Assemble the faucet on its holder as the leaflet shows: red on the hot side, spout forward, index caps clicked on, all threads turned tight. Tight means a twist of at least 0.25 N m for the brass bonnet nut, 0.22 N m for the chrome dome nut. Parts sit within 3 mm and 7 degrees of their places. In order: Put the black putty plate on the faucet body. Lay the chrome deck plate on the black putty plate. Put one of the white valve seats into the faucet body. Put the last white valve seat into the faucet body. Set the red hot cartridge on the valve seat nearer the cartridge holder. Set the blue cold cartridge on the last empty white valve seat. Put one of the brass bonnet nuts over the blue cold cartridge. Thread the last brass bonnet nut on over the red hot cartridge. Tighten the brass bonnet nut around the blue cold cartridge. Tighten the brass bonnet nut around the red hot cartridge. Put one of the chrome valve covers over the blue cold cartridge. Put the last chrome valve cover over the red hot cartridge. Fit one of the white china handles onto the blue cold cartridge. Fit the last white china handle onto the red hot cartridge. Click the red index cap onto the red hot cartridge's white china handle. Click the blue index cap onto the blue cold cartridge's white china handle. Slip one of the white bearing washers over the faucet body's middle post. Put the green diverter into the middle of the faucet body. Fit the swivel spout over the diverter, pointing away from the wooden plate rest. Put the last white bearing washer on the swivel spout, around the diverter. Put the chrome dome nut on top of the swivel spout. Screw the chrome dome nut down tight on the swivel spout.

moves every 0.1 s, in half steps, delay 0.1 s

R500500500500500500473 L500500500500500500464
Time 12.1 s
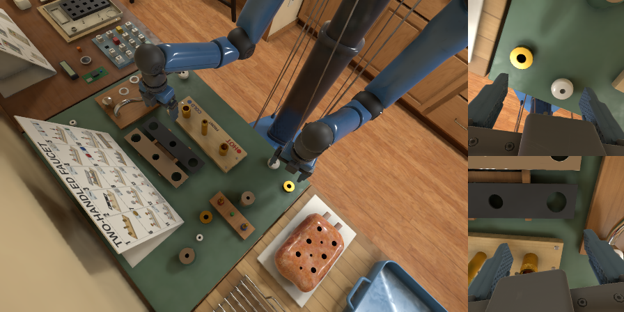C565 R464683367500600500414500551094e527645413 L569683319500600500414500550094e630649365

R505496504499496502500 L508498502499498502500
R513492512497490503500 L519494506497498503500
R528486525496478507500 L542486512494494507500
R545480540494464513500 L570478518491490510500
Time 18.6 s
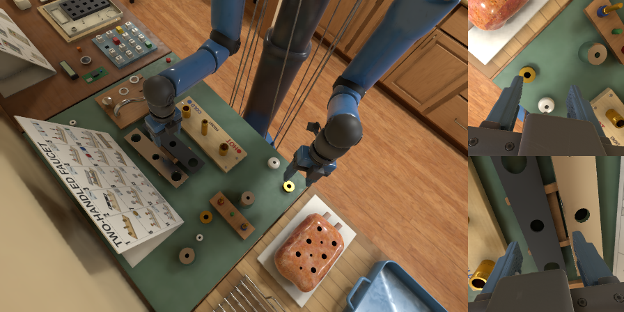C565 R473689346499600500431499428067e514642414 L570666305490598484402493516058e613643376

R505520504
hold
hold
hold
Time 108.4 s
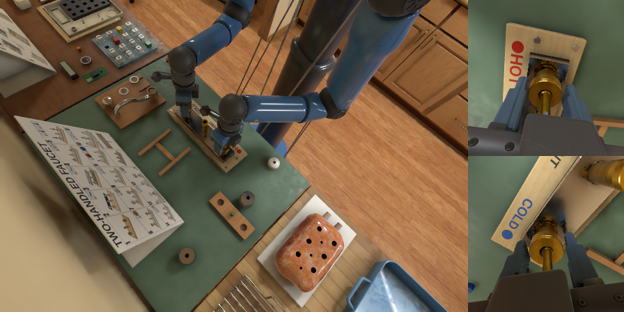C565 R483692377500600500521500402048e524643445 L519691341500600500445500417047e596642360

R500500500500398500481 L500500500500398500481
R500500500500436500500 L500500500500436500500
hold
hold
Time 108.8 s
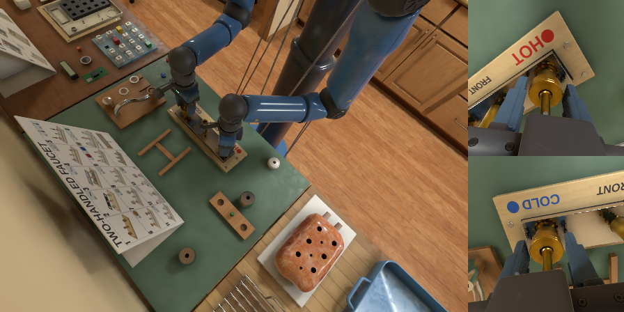C565 R483692377500600500572500431048e524643445 L518691341500600500501500400044e596642360

hold
hold
R500500500500508500500 L502500501500508500500
R500500500500546500500 L502500501500546500500
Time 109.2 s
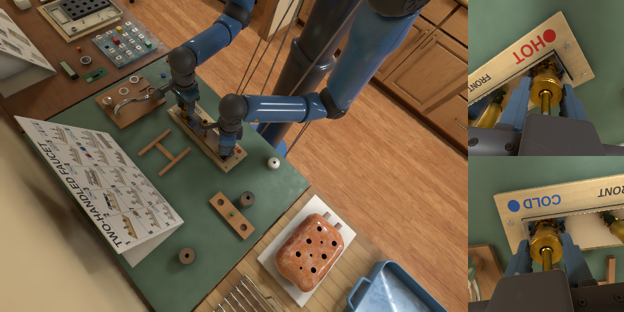C565 R483692377500600500572500430040e524643445 L518691341500600500500500400040e596642360

R500500500500588500500 L502500501500588500500
R500500500500606500500 L500500500500606500500
R500500500500608500500 L500500500498608499500
R500500500500610500500 L500500500498610499500
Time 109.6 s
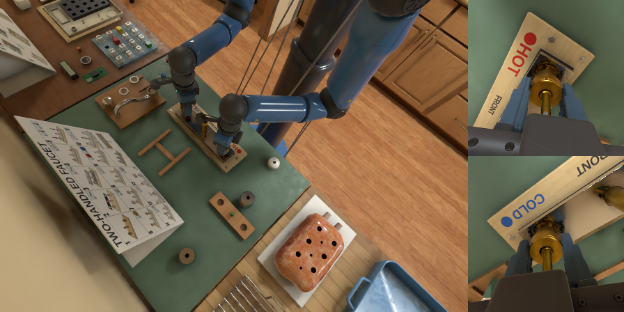C565 R483692377500600500515500401040e524643445 L518692341500600500440500420040e596642359

R500500500500610500500 L500500500500610500500
R500500500500608500500 L500500500500608500500
R500500500500610500500 L500500500500610500500
R500500500500610500500 L500500500500610500500
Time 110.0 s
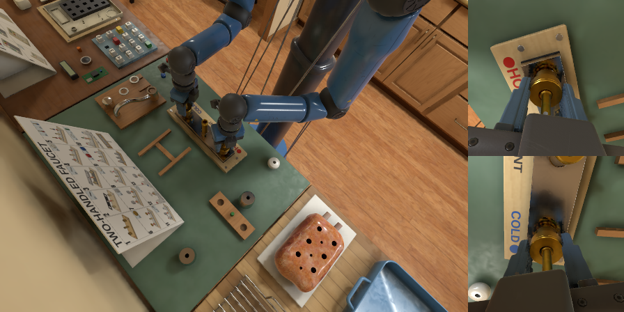C565 R483692377500600500437500422040e524643445 L519692341500600500400500490039e596642359

R500500500500610500500 L500500500500610500500
R500500500500610500500 L500500500500610500500
R500500500502610501500 L498500499500610500500
R500500500502610501500 L498500499500610500500
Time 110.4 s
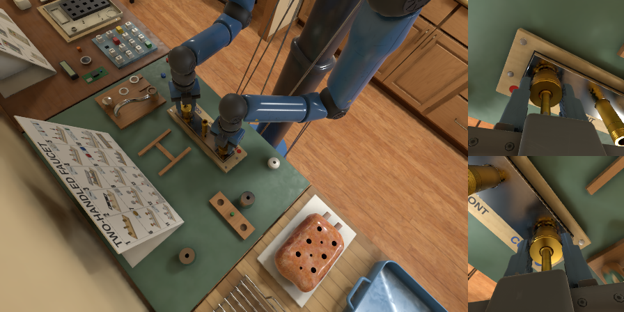C565 R483692377500600500400500494040e524643446 L519692341500600500426500567039e596642359

R500500500500608500500 L498500499500608500500
R500500500500608500500 L498500499500608500500
R500500500500610500500 L498500499500610500500
R500500500500610500500 L498500499500610500500
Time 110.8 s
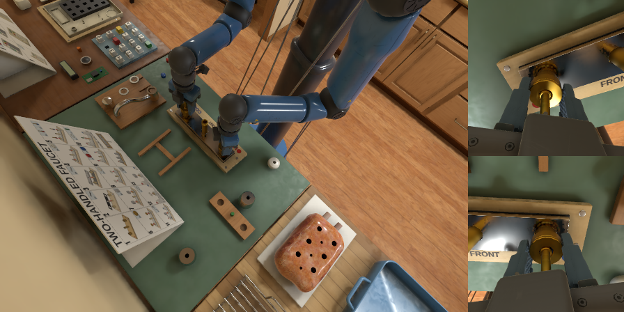C565 R483692377500600500428500570040e524643446 L519692341500600500500500600039e596642359

R500500500500610500500 L500500500500610500500
R500500500500610500500 L500500500500610500500
R500500500500608500500 L500500500500610500500
R500500500500610500500 L500500500500610500500
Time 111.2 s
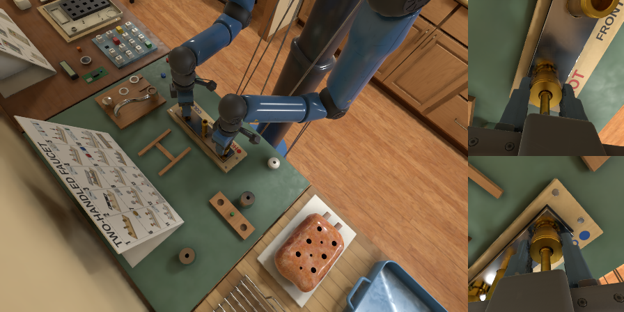C565 R483692377500600500504500600040e524643446 L519692341500600500574500567039e596642359

R500500500500610500500 L500500500500608500500
R499500502500610500500 L500500500500608500500
R499500502502610501500 L500500500500610500500
R499500502502608501500 L500500500500610500500
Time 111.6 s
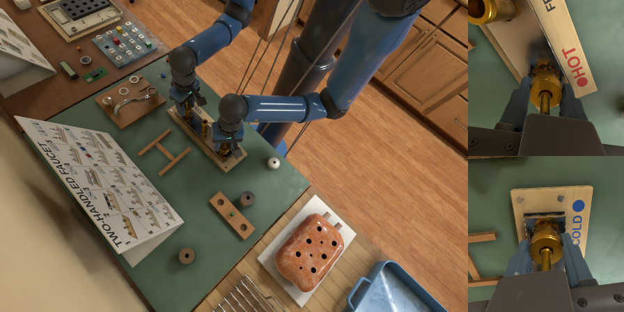C565 R483692377500600500576500564040e524643446 L519692341500600500600500491039e596642359

R499500502500608500500 L500500500500610500500
R499500502500610500500 L500500500500610500500
R499500502500604500500 L500500500500602500500
R499500502500564500500 L500500500500562500500
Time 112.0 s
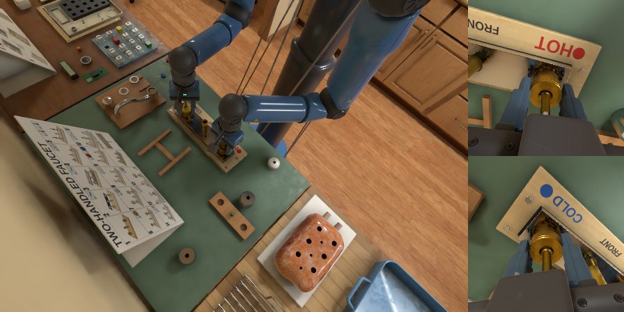C565 R483692377500600500599500488040e524643446 L519692341500600500560500420039e596642359

L500500500500522500500
hold
hold
R499500502500500500510 L500500500500500500510
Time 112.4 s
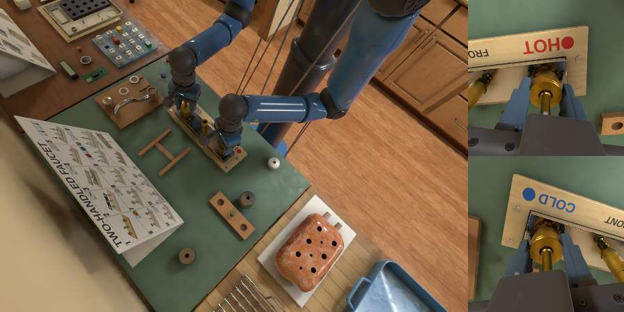C565 R483692377500600500595500470040e524643446 L519692341500600500545500411039e596642359

R499500502500500500508 L500500500500500500508
hold
hold
R500500500500492500500 L499500502500492500500
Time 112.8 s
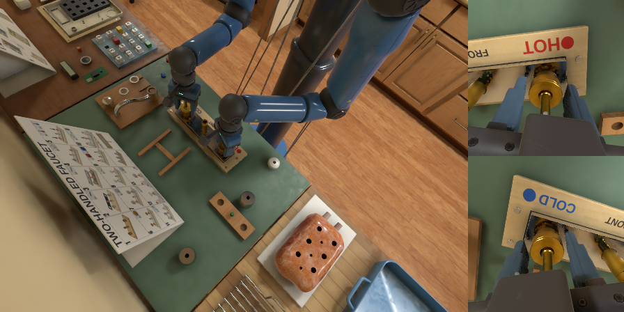C565 R483692378500600500595500469048e524643446 L519692341500600500545500410047e596642359

R501500498500454500500 L500500500500454500500
R501498498500412500500 L500498500500412500500
R500498500500394500500 L500498500500394500500
R500500500500392500500 L500500500500392500500
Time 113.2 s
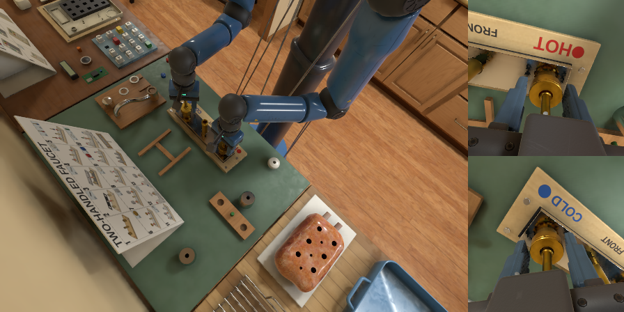C565 R483692377500600500597500524048e524643446 L519692341500600500585500447047e596642359

R500500500500390500500 L500500500500390500500
R500500500500390500500 L500500500500390500500
R500498500500390500500 L500500500500390500500
R502500501500390500500 L500500500500390500500
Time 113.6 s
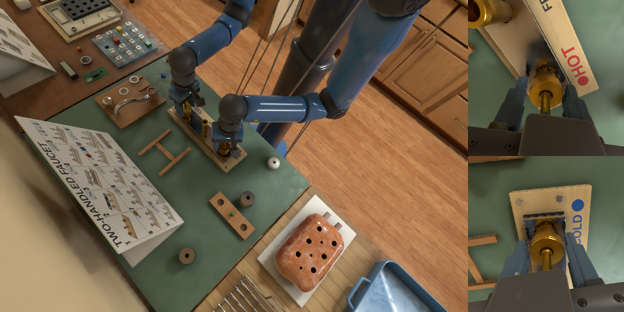C565 R483692377500600500548500588048e524643446 L519692341500600500596500528047e596642359

R500500500500392500500 L500498500500392500500
R500500500500392500500 L500498500500392500500
R500498500500390500500 L500500500500392500500
R500498500500390500500 L500500500500390500500
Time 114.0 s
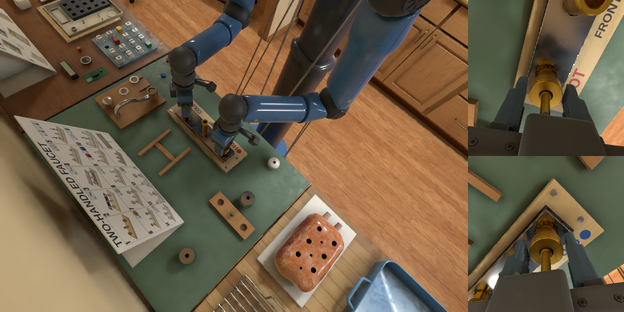C565 R483692377500600500467500594048e524643446 L518692341500600500545500589047e596642359

R500500500500392500500 L500500500500390500500
R500500500500390500500 L500500500500390500500
R500500500500390500500 L500500500500392500500
R500500500500392500500 L500498500500392500500
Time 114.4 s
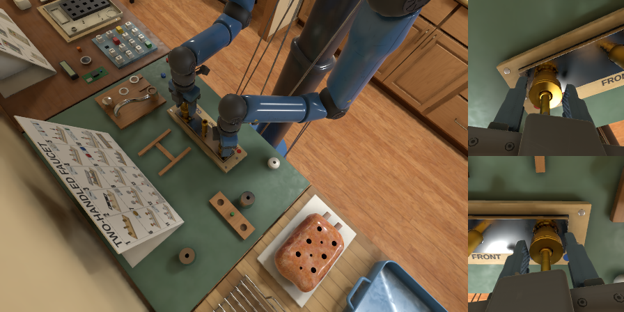C565 R483692377500600500408500539048e524643446 L518692341500600500464500593047e596642359

R500500500500392500500 L499498502500390500500
R500498500500390500500 L499500502500390500500
R502498501500390500500 L502500501500390500500
R502500501500390500500 L500500500500390500500
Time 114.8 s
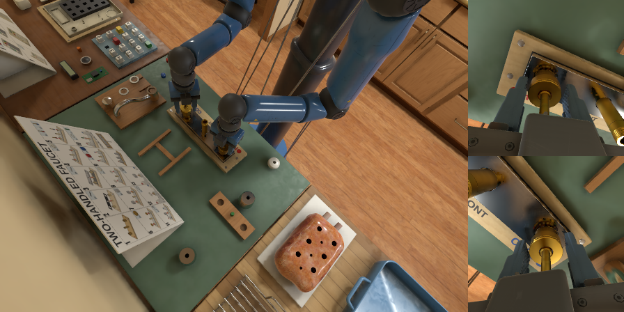C565 R483692377501600500409500458048e524643445 L518692341500600500407500535047e596642359

R500500500500392500500 L500500500500392500500
R500500500500392500500 L500500500500392500500
R500500500500390500500 L500498500500390500500
R499500502500390500500 L500498500499390502500
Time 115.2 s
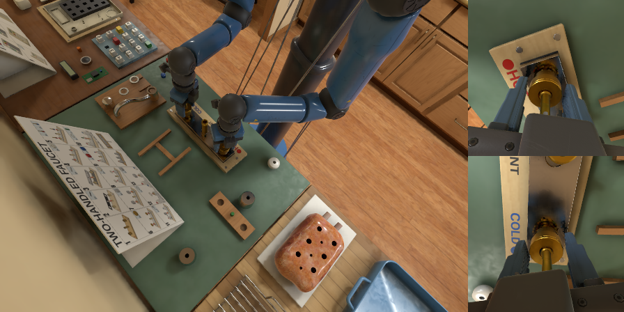C565 R483692377500600500470501405048e524643445 L518692341501600500411501455047e595642359

R500498500500392500500 L500500500499392502500
R500498500498392499500 L502500501500392500500
R500500500498390499500 L500500500500390500500
R500500500500398500481 L500500500500398500481
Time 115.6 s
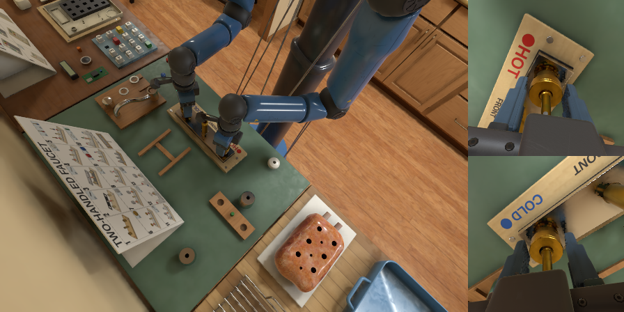C565 R483692377500600500550500413048e524643445 L519692341500600500473500404047e596642359

R500500500500436500500 L500500500500438500500
L500500500500478500500
hold
hold
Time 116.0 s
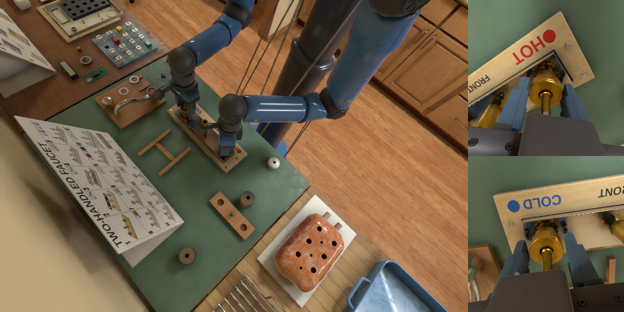C565 R483692377500600500572500431041e524643445 L518692341500600500501500400039e596642359

hold
R500500500500508500500 L500498500500508500500
R500500500500546500500 L500498500500546500500
R500500500500588500500 L500500500500588500500
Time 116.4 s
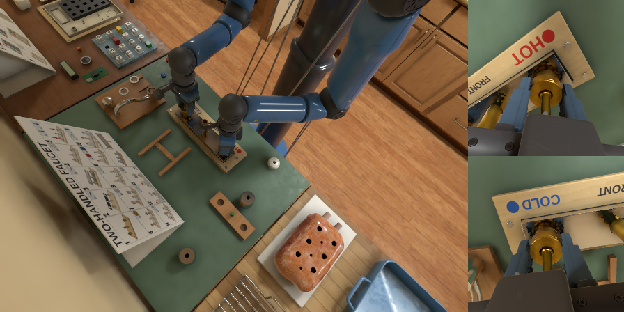C565 R483692377500600500561500421039e524643445 L518692341500600500486500401039e596642359

R500500500500606500500 L500500500500606500500
R500500500500608500500 L500500500500608500500
R500500500502608501500 L500500500500610500500
R500500500502610501500 L500500500500610500500
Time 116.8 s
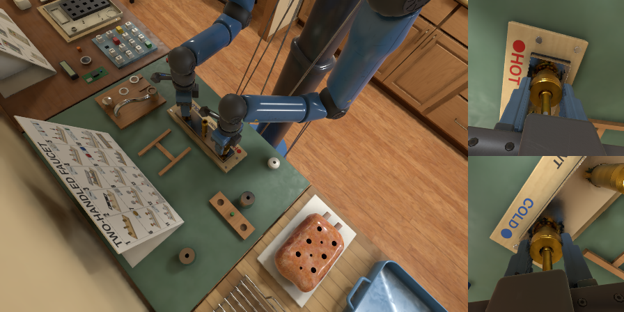C565 R483692377500600500484500401039e524643445 L519692341500600500418500442039e596642359

R500500500500610500500 L500500500500608500500
R500500500500610500500 L500500500500610500500
R500500500500608500500 L500500500500610500500
R500500500500608500500 L500500500500608500500
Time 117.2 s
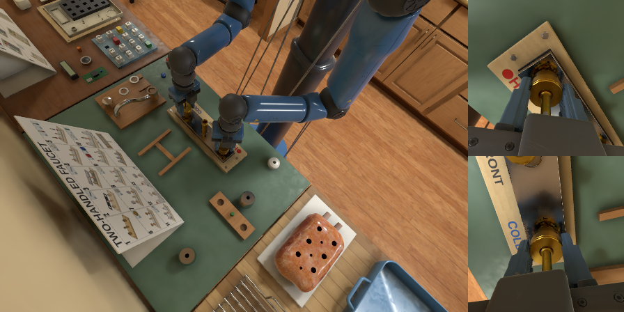C565 R483692377500600500416500445039e524643446 L519692341500600500402500522039e596642359

R500500500500610500500 L500500500500610500500
R500500500500610500500 L498500499500610500500
R500500500500610500500 L498500499500610500500
R500500500500610500500 L498500499500610500500
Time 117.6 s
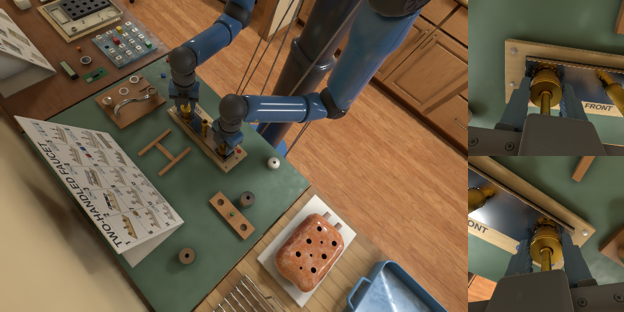C565 R483692377500600500403500525039e524643446 L519692341500600500450500587039e596642360

R500500500500610500500 L498500499500610500500
R500500500500608500500 L498500499500608500500
R500500500500610500500 L498500499500608500500
R500500500500610500500 L498500499500610500500
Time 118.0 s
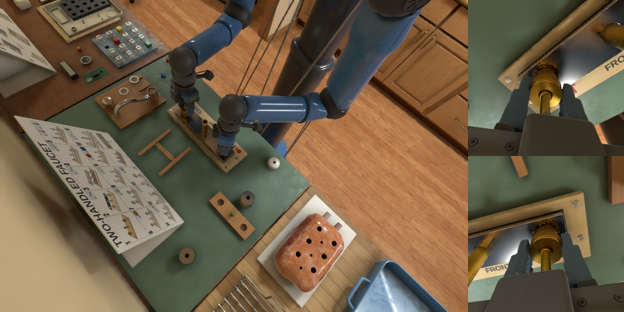C565 R483692377500600500454500589039e524643446 L519692341500600500530500595039e596642360

R500500500500608500500 L498500501500610500500
R500500500500610500500 L498500501500610500500
R500500500500610500500 L498500501500610500500
R500500500500608500500 L499500502500610500500
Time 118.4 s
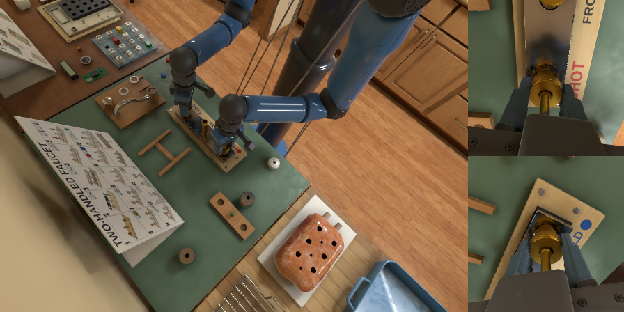C565 R483692377500600500534500594039e524643446 L519692341500600500591500541039e596642359

R500500500500608500500 L499500502500608500500
R499500502500610500500 L499500502500608500500
R499500502500610500500 L499500502500610500500
R499500502500610500500 L499500502500610500500
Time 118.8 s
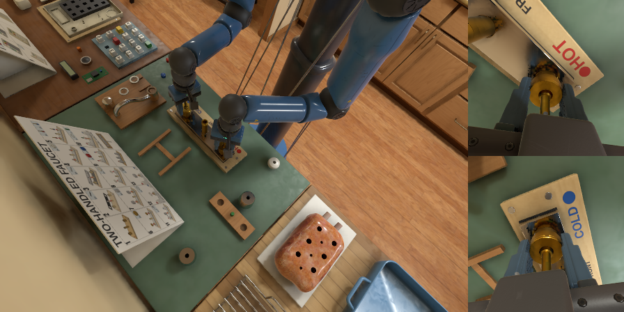C565 R483692377500600500592500538039e524643446 L519692341500600500592500461039e596642359

R499500502500610500500 L499500502500610500500
R499500502500602500500 L499500502500602500500
R499500502500564500500 L499500502500564500500
hold
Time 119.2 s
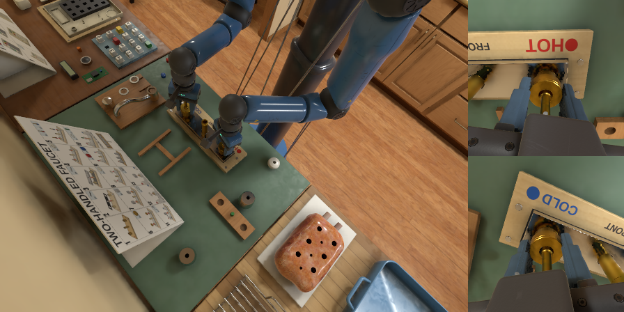C565 R483693377500600500596500471039e524643446 L518692341500600500546500411039e596642359

R499500502500504500500
hold
R499500502500500500510 L500500500500500500510
R499500502500500500508 L500500500500500500508
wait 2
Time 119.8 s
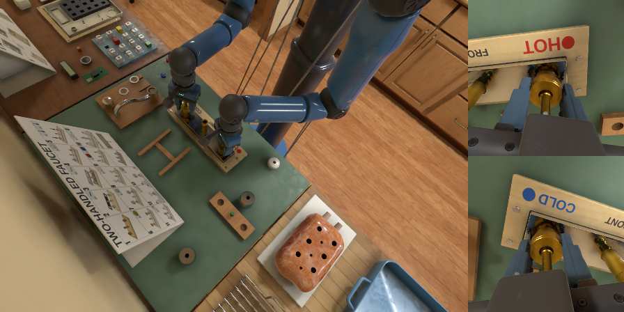C565 R483693377500600500595500470041e524643446 L518692341500600500545500411039e596642360

hold
hold
R501498498500496500500 L500498500500492500500
R501498498500478500500 L500498500500452500500
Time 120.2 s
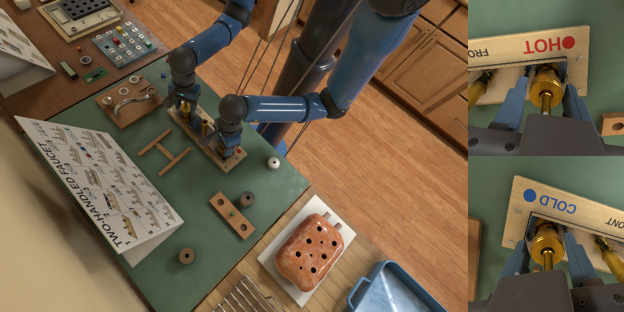C565 R483693378500600500596500471047e524643446 L518692341500600500547500412047e596642360

R500500500500458500500 L500500500500410500500
R500500500500450500500 L500500500500392500500
R502500501500448500500 L500500500500388500500
R500500500500448500500 L500498500500386500500
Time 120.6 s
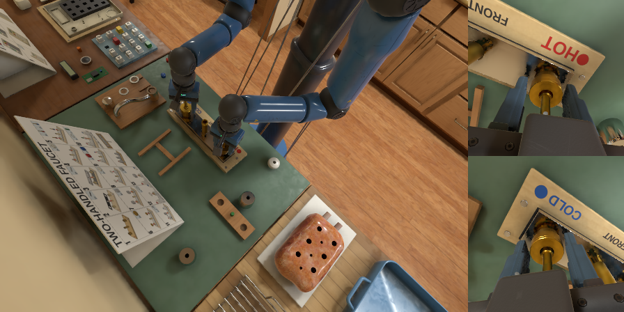C565 R483693377500600500600500506047e524643446 L518692341500600500595500468047e596642359

R500500500500448500500 L500498500500386500500
R500498500500448500500 L500500500500386500500
R500498500500448500500 L500500500500388500500
R500500500500448500500 L500500500500388500500
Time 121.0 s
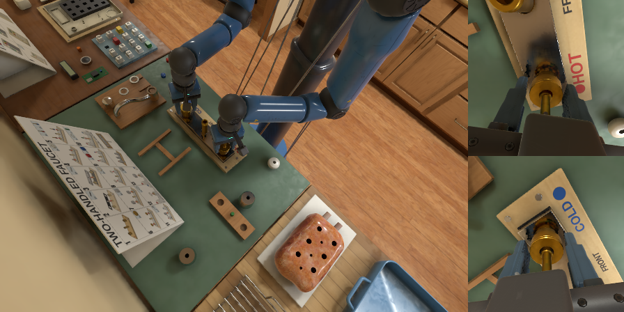C565 R483692377500600500590500544047e524643446 L518692341500600500586500551047e596642359

R500500500500448500500 L499500502500386500500
R500500500500450500500 L501500502500386500500
R500500500500450500500 L500498500500388500500
R500500500500448500500 L500498500500388500500
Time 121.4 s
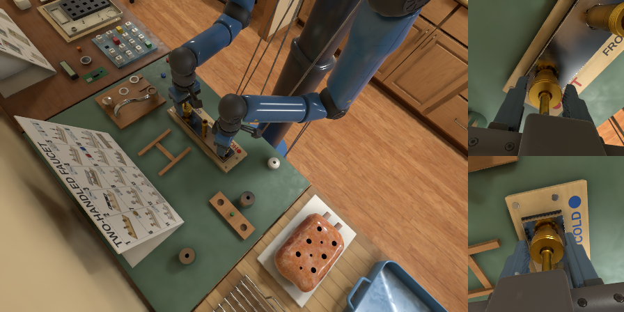C565 R483693377500600500566500575047e524643446 L519692341500600500517500599047e596642359

R500498500500452500481 L500500500500394500481
R500498500500470500500 L500500500500434500500
hold
hold
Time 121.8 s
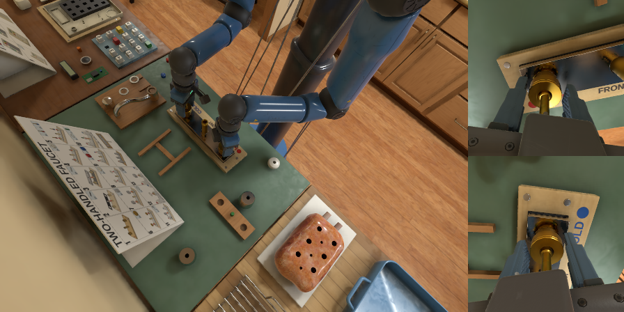C565 R483692377500600500546500589047e524643446 L518692341500600500467500594042e596642359

hold
R500500500
R500500500500504500500 L500500500500506500500
R500500500500518500500 L500500500500542500500
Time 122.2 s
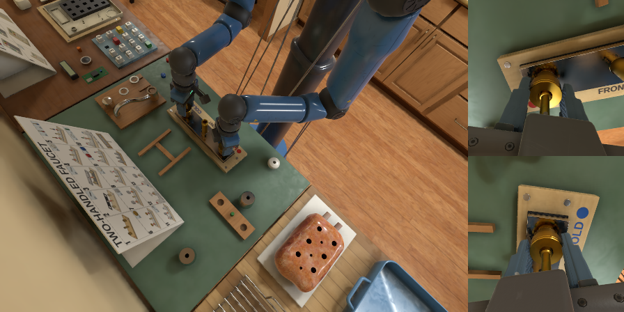C565 R483692377500600500547500588040e524643446 L518692341500600500469500595040e596642359

R500500500500532500500 L500500500500582500500
R500500500500540500500 L500500500500598500500
R500500500500542500500 L500500500500600500500
R500500500500542500500 L500500500500600500500
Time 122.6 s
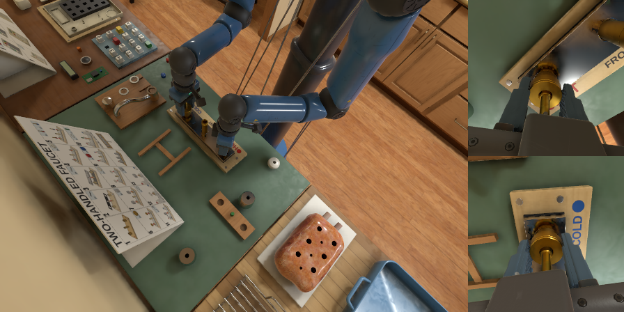C565 R483692377500600500569500572040e524643446 L518692341500600500535500594040e596642359

R500500500500542500500 L500500500500602500500
R500500500500542500500 L500500500500602500500
R500500500500542500500 L500500500500602500500
R500500500500542500500 L500500500500602500500
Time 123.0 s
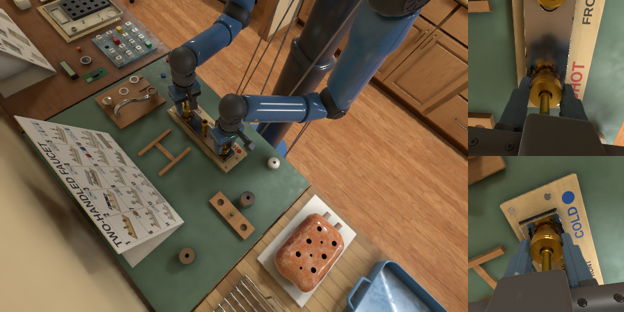C565 R483692377500600500588500548040e524643446 L519692341500600500591500542040e596642359

R500500500500542500500 L500500500500602500500
R500500500500542500500 L500500500500602500500
R500500500500540500500 L500500500500602500500
R500500500500540500500 L500500500500602500500
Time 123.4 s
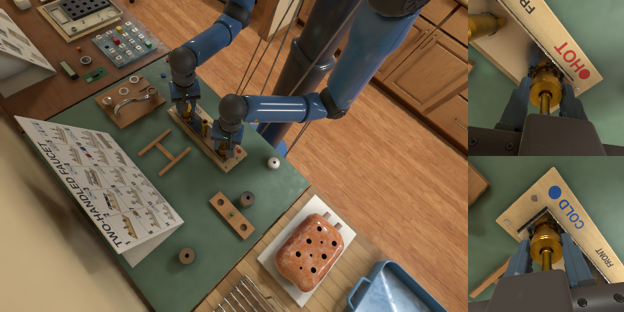C565 R483693377500600500598500519040e524643446 L519692341500600500595500468040e596642360

R500500500500540500500 L500500500500596500500
R500500500500526500500 L498500499500560500500
hold
hold
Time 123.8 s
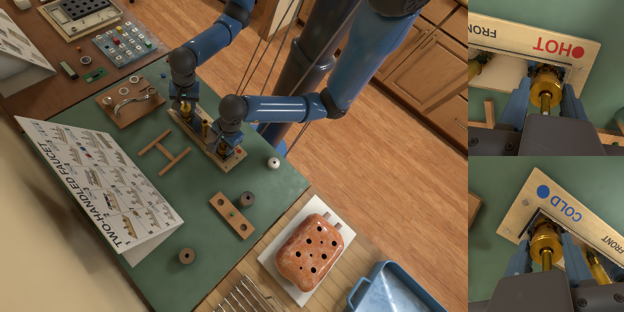C565 R483693377500600500600500500040e524643445 L519692341500600500571500429040e596642359

L500500500500502500500
hold
hold
R500500500500510500500 L500500500500510500500
R500500500500518500500 L500500500500518500500
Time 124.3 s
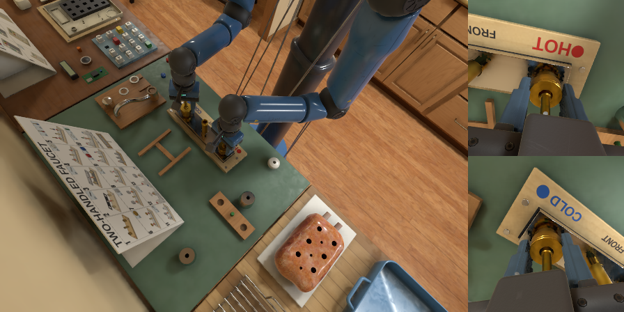C565 R483693377500600500600500498040e524643445 L519692341500600500568500427040e596642360

R500500500500514500500 L500500500500514500500
hold
hold
R500500500500510500500 L500500500500510500500
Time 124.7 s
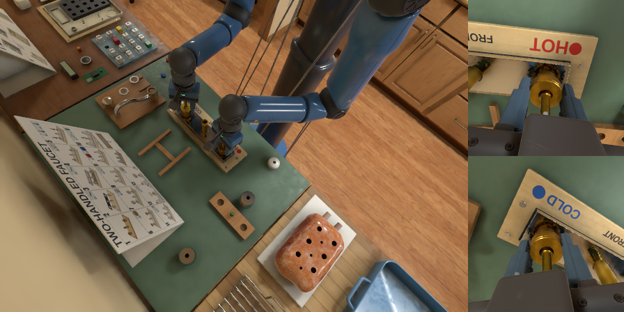C565 R483693377500600500600500492039e524643445 L519692341500600500564500423040e596642360

R500500500500518500500 L500500500500518500500
R500500500500512500500 L500500500500514500500
R499500502500506500500
hold
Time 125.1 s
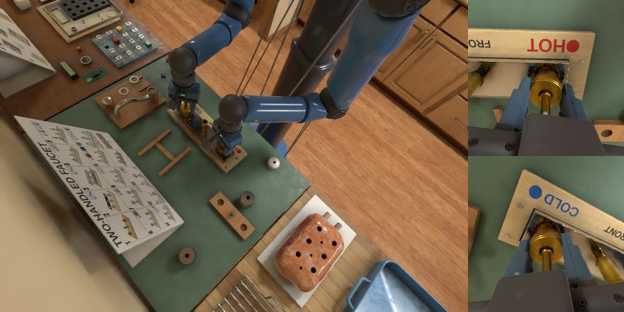C565 R483693377500600500599500484039e524643445 L518692341500600500557500418039e596642360

hold
L500500500500510500500
L500500500500518500500
L501500502500516500500
hold
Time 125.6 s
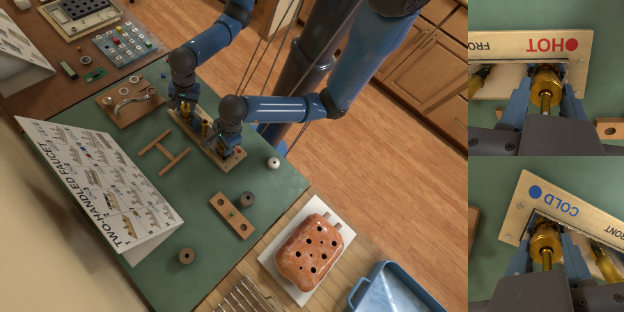C565 R483693377500600500599500484039e524643446 L518692341500600500551500414040e596642359

hold
R499500502500502500517 L502500501500502500516
hold
hold
hold
